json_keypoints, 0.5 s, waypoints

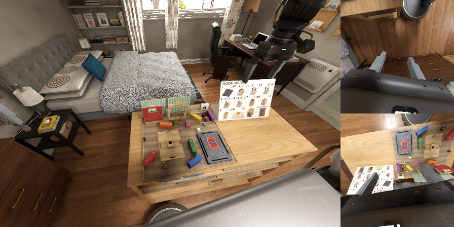R 435 -458 487, 0 0 -100, 0 100 0, 110. L 418 360 463, 0 0 -100, -90 44 0, 59. Base. Head -15 47. Camera 127 -21 719, 66 -18 -73, -26 -96 0
{"right": {"points": [434.8, -458.3, 606.9, 434.8, -523.3, 486.9, 434.9, -393.3, 486.9]}, "left": {"points": [417.9, 360.7, 583.0, 382.2, 377.7, 463.0, 453.4, 343.2, 463.0]}, "base": [0.0, 0.0, 0.000], "head": [-0.266, 0.812]}

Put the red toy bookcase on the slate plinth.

{"right": {"points": [436.8, -457.9, 606.8, 436.7, -522.8, 486.8, 436.9, -392.8, 486.9]}, "left": {"points": [419.9, 360.9, 582.8, 384.2, 377.8, 462.8, 455.4, 343.4, 462.8]}, "base": [0.2, 0.0, 0.000]}
